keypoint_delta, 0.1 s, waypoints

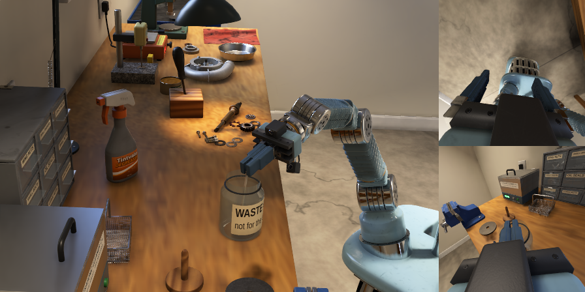R 80 554 989, -64 21 -74, -75 1 66, 4. L 558 671 969, 0 100 0, -69 0 72, 94. Camera 1603, 2 46 89, 100 -4 0

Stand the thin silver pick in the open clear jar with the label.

R500502500504499498497499504 L500500500
